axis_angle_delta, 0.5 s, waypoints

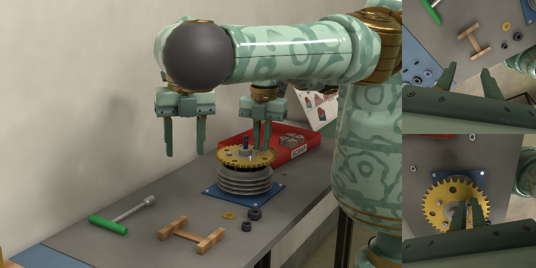R 358 -25 962, 0 0 -100, -98 -19 0, 12. L 360 305 1052, 0 1 -100, -71 -70 0, 49. Base. Camera -196 1081 1402, 53 -79 -32, -83 -56 0

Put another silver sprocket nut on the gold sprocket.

right position: 0.1 -0.3 -0.1; gripper: 0.9
left position: 0.0 0.0 0.0
base: 0.0 0.0 0.0
